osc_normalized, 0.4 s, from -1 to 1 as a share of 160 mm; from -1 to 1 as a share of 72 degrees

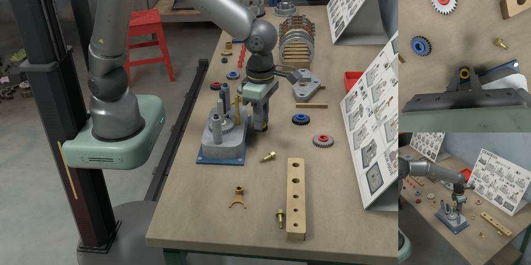R 483 -121 39, 0 0 -100, -34 -94 0, 23. Camera 550 -1071 638, -20 81 -55, 98 18 -9

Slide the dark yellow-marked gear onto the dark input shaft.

[-0.125, -0.007, 0.478, -0.001, -0.002, -0.066, 1.00]
